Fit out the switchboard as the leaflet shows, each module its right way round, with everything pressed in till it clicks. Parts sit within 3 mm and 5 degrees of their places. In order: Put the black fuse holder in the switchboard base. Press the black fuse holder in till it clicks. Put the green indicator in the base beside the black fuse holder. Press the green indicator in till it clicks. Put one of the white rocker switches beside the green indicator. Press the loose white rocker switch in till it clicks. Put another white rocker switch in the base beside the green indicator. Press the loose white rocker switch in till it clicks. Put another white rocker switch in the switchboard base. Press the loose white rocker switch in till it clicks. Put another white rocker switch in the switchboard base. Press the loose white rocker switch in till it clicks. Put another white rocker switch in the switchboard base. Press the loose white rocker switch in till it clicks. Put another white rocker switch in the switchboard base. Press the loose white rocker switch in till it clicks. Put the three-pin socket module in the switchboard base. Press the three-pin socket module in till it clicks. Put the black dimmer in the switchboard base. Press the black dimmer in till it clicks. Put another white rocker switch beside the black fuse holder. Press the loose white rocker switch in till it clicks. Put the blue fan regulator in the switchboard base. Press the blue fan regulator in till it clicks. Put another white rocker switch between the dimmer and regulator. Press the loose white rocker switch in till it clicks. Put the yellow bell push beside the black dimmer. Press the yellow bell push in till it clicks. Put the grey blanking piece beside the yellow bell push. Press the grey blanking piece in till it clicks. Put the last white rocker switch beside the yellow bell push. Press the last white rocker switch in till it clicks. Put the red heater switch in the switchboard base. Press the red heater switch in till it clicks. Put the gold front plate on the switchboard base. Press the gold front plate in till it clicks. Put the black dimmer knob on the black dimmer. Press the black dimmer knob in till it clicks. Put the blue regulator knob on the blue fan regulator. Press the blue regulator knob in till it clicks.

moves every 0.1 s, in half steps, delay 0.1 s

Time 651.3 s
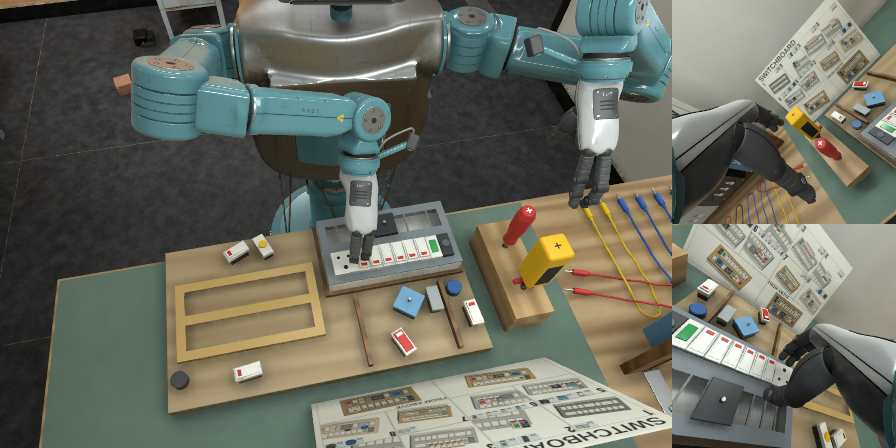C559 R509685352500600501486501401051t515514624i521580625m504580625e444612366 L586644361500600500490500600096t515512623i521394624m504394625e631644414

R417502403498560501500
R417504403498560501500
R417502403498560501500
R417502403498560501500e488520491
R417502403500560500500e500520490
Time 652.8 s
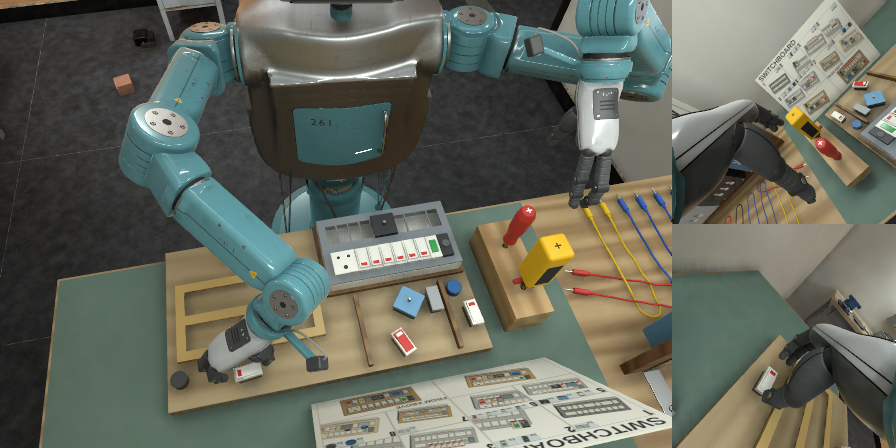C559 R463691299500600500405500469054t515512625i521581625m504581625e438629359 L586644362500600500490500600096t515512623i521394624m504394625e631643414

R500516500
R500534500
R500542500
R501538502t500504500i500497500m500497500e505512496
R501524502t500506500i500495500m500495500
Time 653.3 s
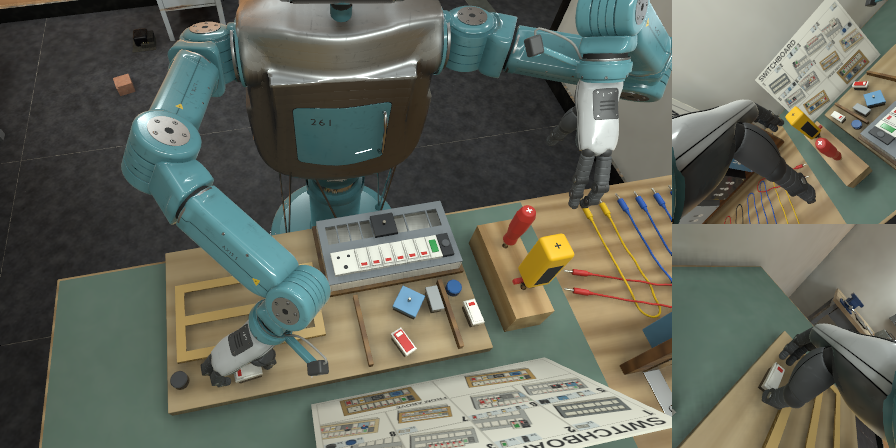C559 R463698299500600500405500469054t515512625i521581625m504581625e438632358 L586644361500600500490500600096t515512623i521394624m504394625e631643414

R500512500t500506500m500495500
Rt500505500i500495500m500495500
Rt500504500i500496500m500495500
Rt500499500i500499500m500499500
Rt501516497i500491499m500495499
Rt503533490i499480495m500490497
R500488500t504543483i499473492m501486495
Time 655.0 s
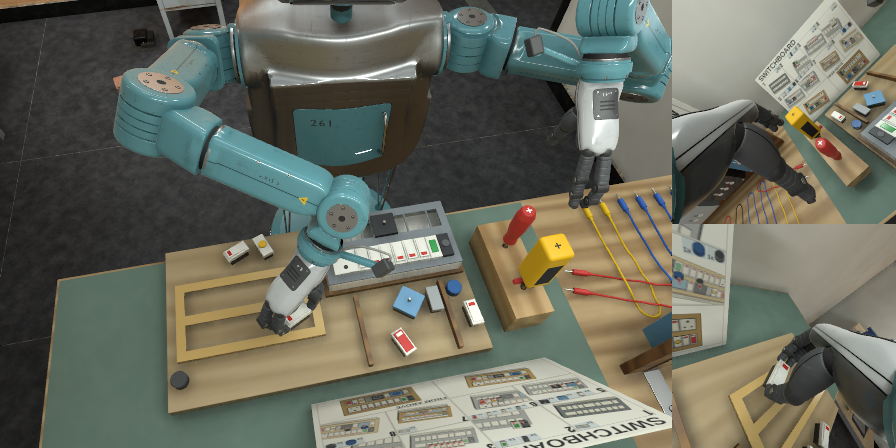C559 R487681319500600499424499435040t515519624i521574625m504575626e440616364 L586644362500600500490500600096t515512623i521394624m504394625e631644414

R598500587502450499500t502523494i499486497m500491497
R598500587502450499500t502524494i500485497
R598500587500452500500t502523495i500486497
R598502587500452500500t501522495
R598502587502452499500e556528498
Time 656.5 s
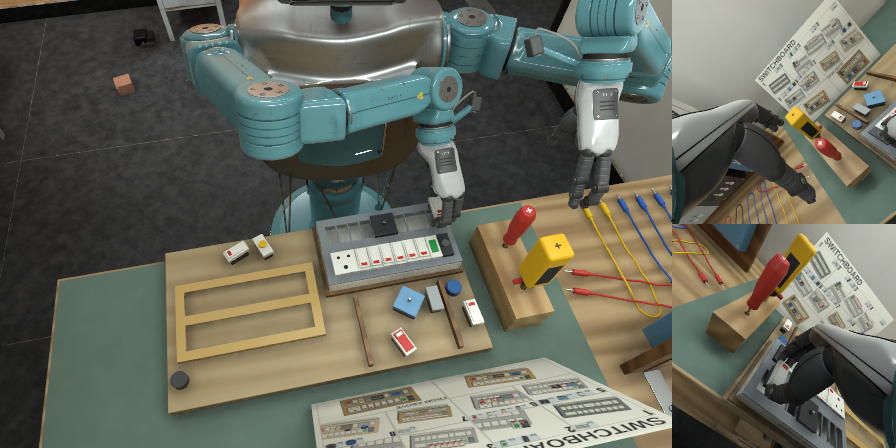C559 R548687373500600500520500402039t515519624i521574625m504574625e476626369 L586644361500600500490500600096t515512623i521394624m504394625e631644414

hold
Rt502523495i499486497
hold
R500502500
R498508501t501521495i500487497m500492498
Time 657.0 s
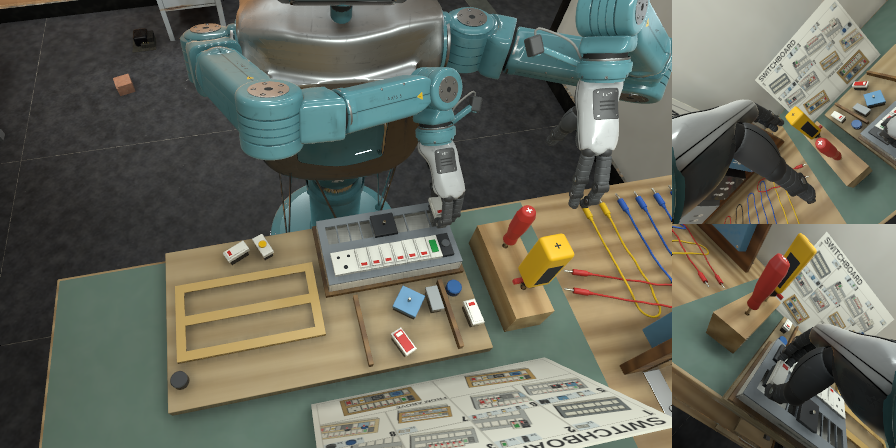C559 R548687373500600500519500402039t516520624i521574625m504574626e476626369 L586644362500600500490500600096t515512623i521394624m504394625e631644414

R498514501e500520493
R500514500t501520496i500488498e501526492
R500514500m500493498e502524493
R500514500
R500516500
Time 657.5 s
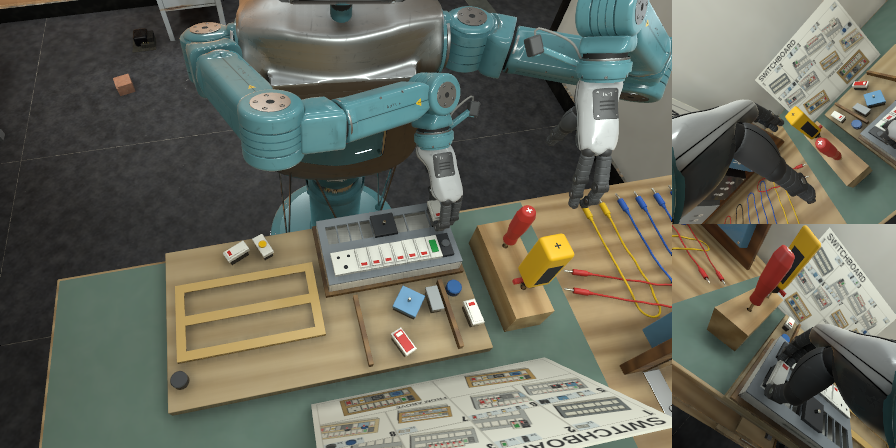C559 R548690373500600500519500402039t516519624i521574625m504574626e477630367 L586644362500600500490500600096t515512623i521394624m504394625e631644414

R500516500e503516498
R500514500t501519496i500489498e501522494
R498510501
hold
R500502500
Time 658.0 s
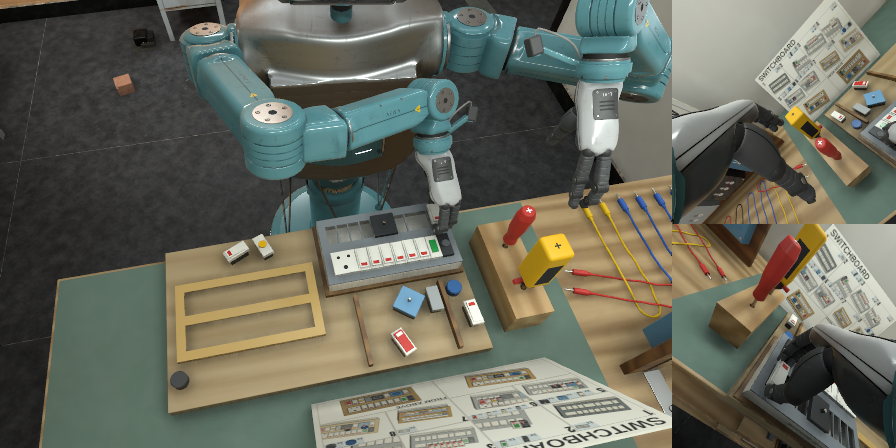C559 R548693373500600500519500402040t516519625i521574625m504574625e477634367 L586644361500600500490500600096t515512623i521394624m504394625e631644414

hold
Rt501514497i499491498m500495498
Rt500505500i500497500m500498500
Rt500499500i500501500m500501500
Rt500499500i500501500m500501500
Rt500499500i500502500m500502500
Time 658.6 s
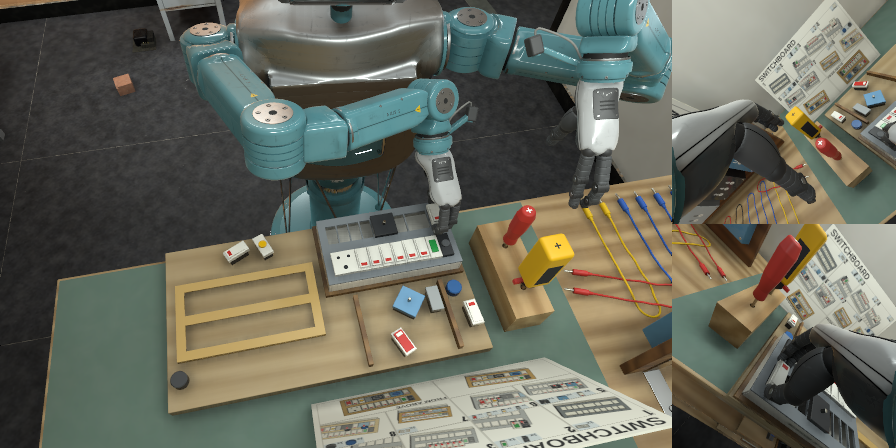C559 R548693373500600500519500402042t516518625i521575626m504575626e477634367 L586644362500600500490500600096t515512623i521394624m504394625e631644414

Rt500498500i500502500m500502500
Rt500496500i500504500m500504500
Rm500503500
Rt500498500i500502500
hold
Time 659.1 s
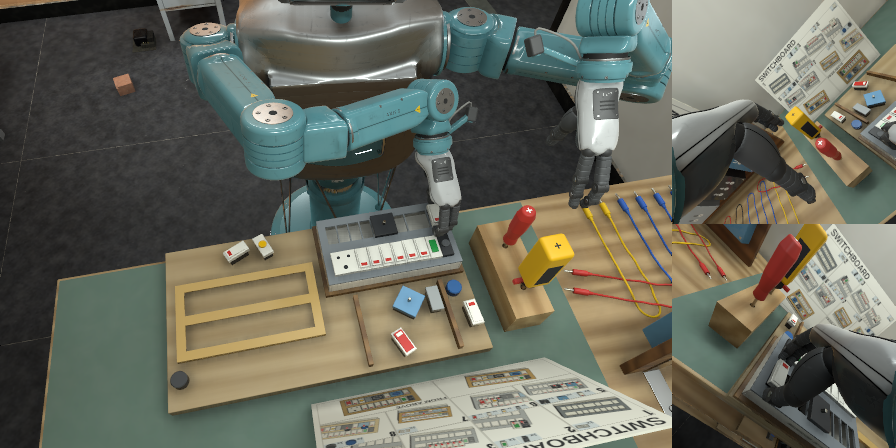C559 R548693373500600500519500402050t515514625i521579625m504579626e477634367 L586644362500600500490500600096t515512623i521394624m504394625e631644414

R500496500t500501500
R500480500
R500464500
R498468507
R496484515
R495494526
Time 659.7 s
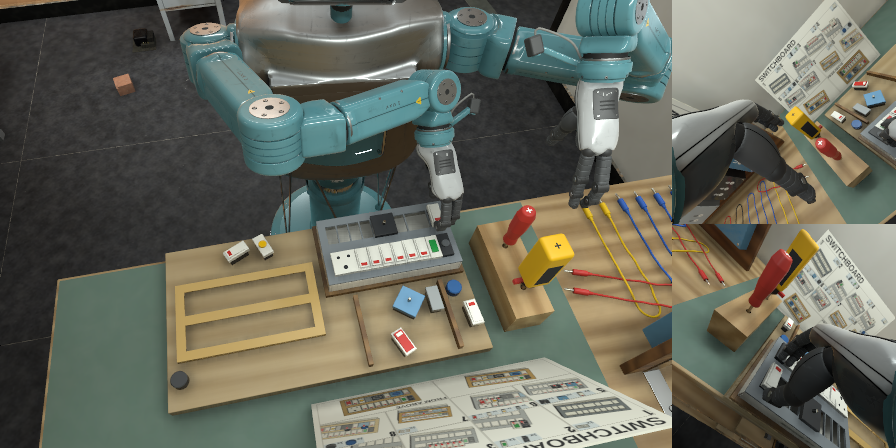C559 R547688373500600500519500402050t516514625i521579625m504579626e477631367 L586644362500600500490500600096t515512623i521394624m504394625e631644414

R494500535
R494506529
R496512518
R499514508
R500514503
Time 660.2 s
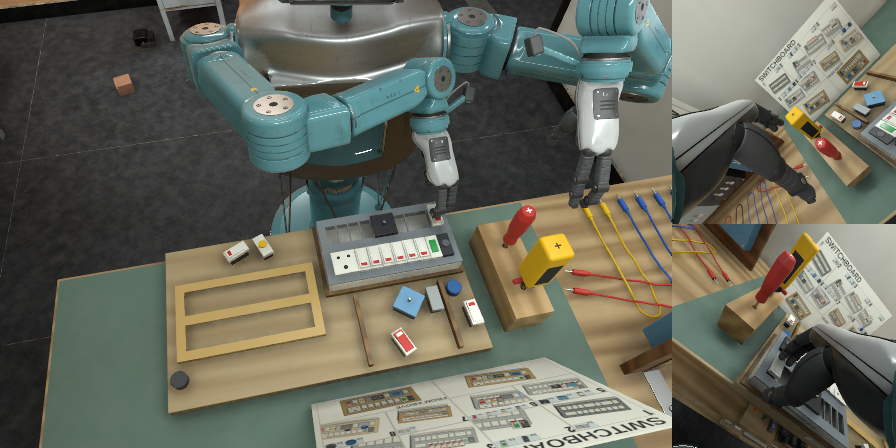C559 R546688380500600500519500402050t516514625i521579625m504579626e478631368 L586644362500600500490500600096t515512623i521394624m504394625e631644414

R500522500
R500532500
R500530503
R498522501
Rm501502501
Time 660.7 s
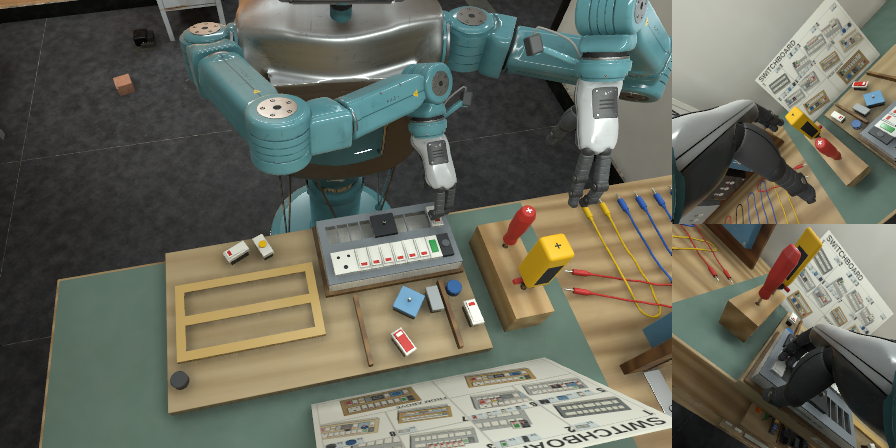C559 R546691380501600498519498402048t516514625i521578625m504578625e479633368 L586644362500600500490500600096t515512623i521394624m504394625e631644414

hold
Ri500502501
R499508498m501503502
R499486496e496488501
R494470472504510502500t500498499i500505500m500505501
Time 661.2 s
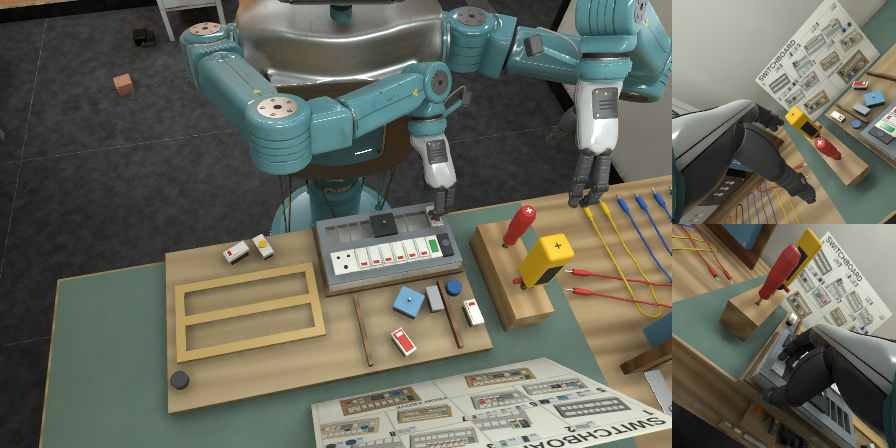C559 R546691380500600498520498402049t516514625i521579626m504578625e479633368 L586644362500600500490500600096t515512623i521394624m504394625e631644414

R483464435503526500500t500498500i500503500
R472476403503538500500i500501500m499501499
R469490383502546499500
R466500375500550500500e475506486
R466502375500550500500e486508491
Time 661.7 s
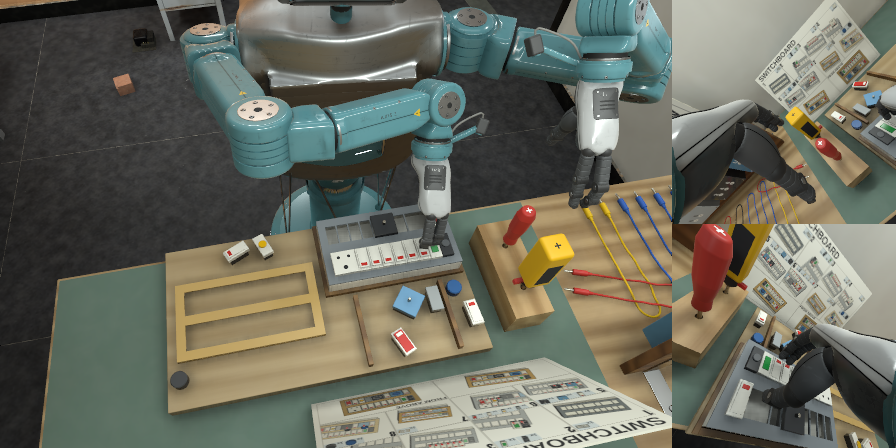C559 R541685359500600500490501400054t515512625i521581626m504582625e473631365 L586644361500600500490500600096t515512623i521394624m504394625e631644414

R468504381498546501500e494510495
R471510389498542501500e503516498
R479520416497534500500e510518500
R488530451497520500500
R496530481
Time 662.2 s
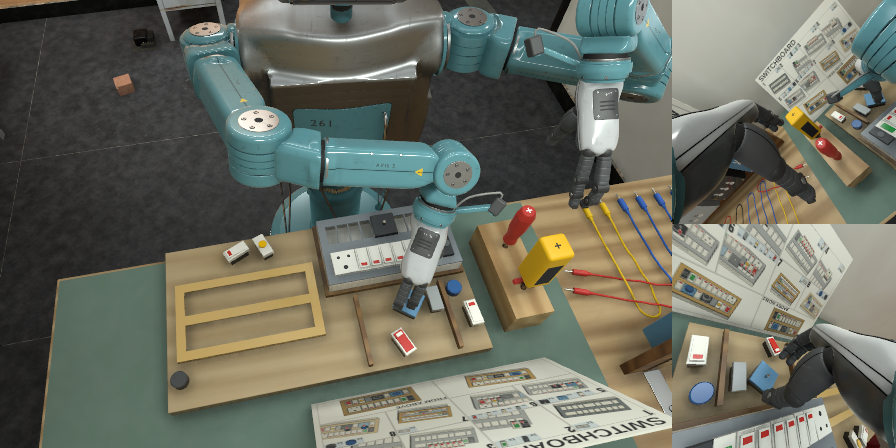C559 R533688332500600501455500411054t515513625i521581626m504582625e472634364 L586644361500600500490500600096t515512623i521394624m504394625e631644414

hold
hold
R501500502500500500500
hold
hold
R500518500e498516497
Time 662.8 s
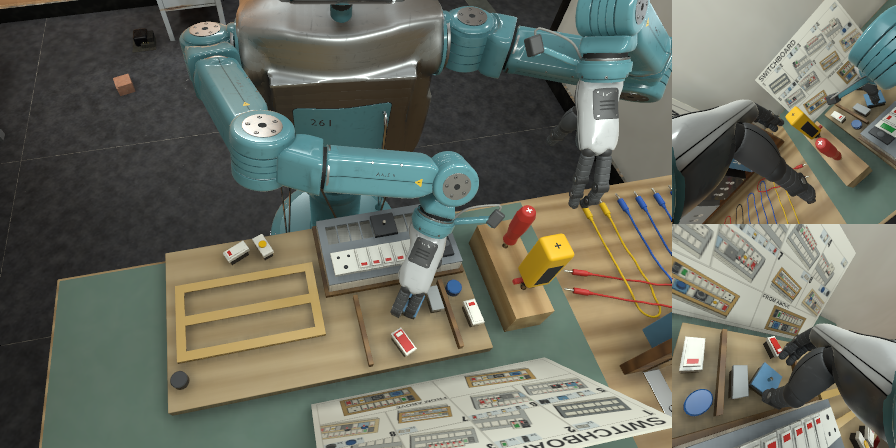C559 R533691331500600500454500411054t515512625i521581626m504582625e472637364 L586644362500600500490500600096t515512623i521394624m504394625e631643414

R498534501e500536493
R498542501
R500536500t500503500i500497500m500497500
R500524500t500505500i500495500m500495500
R500512500m500495500e499516498
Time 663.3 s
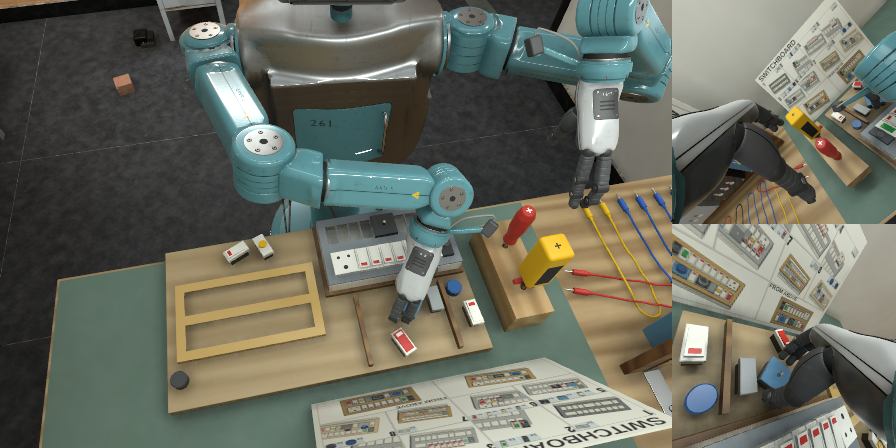C559 R533699331500600500454500411052t515514625i521580626m504581625e472643363 L586644362500600500490500600096t515512623i521394624m504394625e631644414

Rt500505500i500494500m500495500e499514498
R500502500t500504500i500495500m500495500
Rt500504500m500495500
Rt501516497i500490498m500495499
Rt502532490i499480494m501491497
R500488500t503537487i499476493m501489496
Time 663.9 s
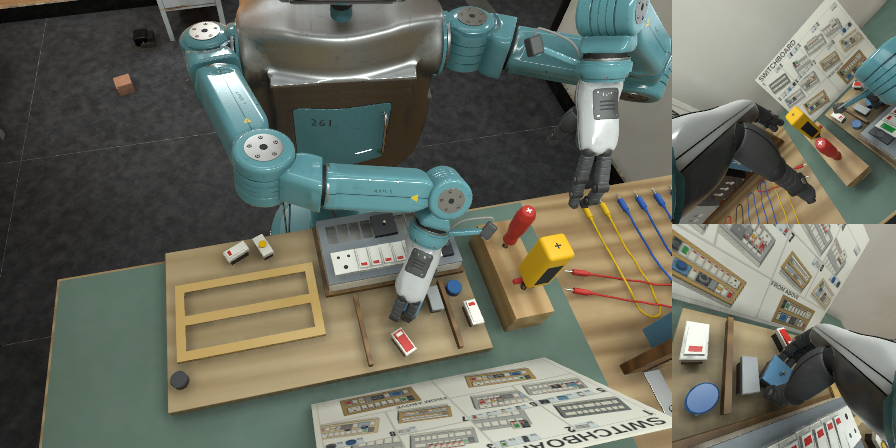C559 R533700331500600500454500411041t516518625i521574626m504574626e472645362 L586644362500600500490500600096t515512623i521394624m504394625e631644414

R500466500t502532490i499479494m500490497
R501438504500498500500t503530491m500488496
R504416515500492500500t502526493i499481495m500490497
R508420544500480500500t502522495i499484497m500492498e485444504
R514446582500460500500t501518496i500487497m500493498e478436504
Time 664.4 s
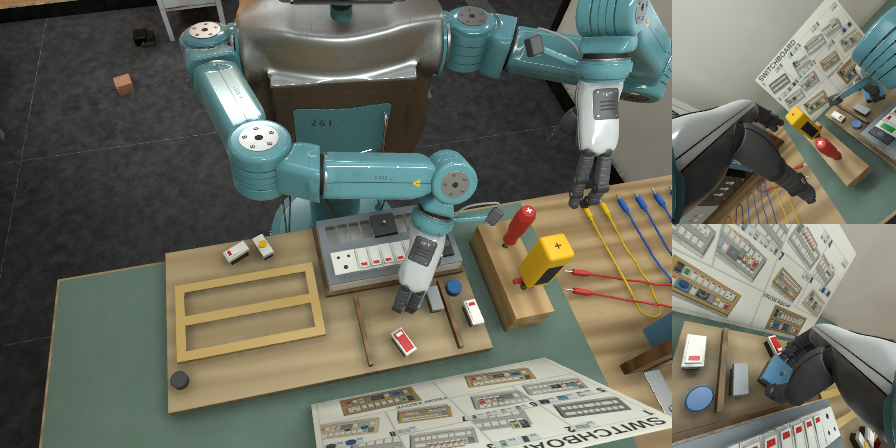C559 R533689332500600500456500410039t515520624i521573625m504574625e471640363 L586644362500600500490500600096t515512623i521394624m504394625e631644414

R517474612500446500500t501515497i500489498m500494499e477450502
R518490624500440500500t501512498i500491498m500495499e485456506
R519500618501442502500e494464509
R517508610503446500500t501516497i500489498e503482508
R514518585503460500500t501519496i500488497m501494498e508498504
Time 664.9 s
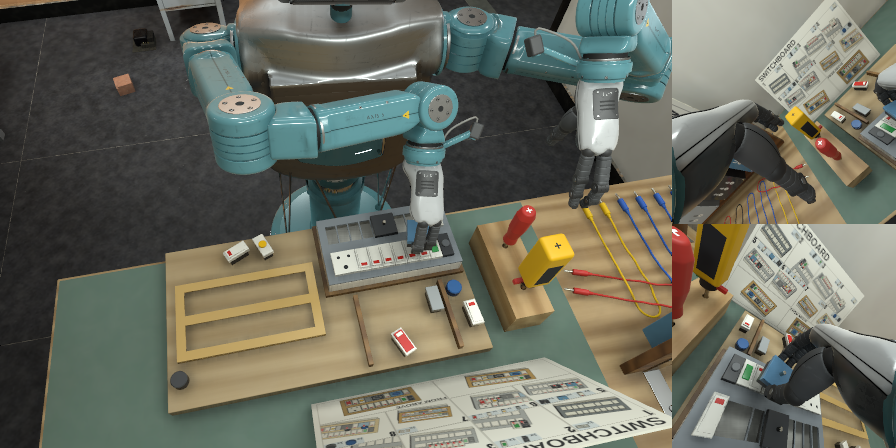C559 R537681359500600499499499400040t515518625i521573625m504574625e467627364 L586644362500600500490500600096t515512623i521394624m504394625e631644414

R507530550503476500500t502521495i499487497m501493498
R504530519
R502518506t502523495i499486497
Ri500485497m500492498
Rt502524495
